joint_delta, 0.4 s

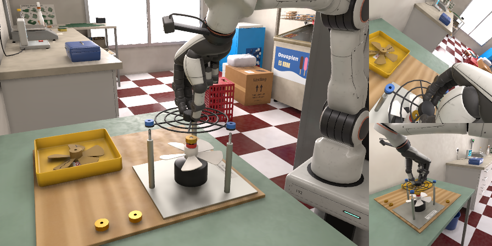R joints 6 13 77 -80 126 60, 551 -183 1020, 0 0 -100, -41 -91 0, 29, tips 21 42 176, 34 92 178, 9 93 178, -14 61 79, -31 59 72. Torso joints 316. Base. Camera 1065 313 1272, -65 -66 -37, -71 70 0

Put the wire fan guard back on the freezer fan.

R498502500498501502485t501520494i499491498m500489496r500500500l501500500 B500500500
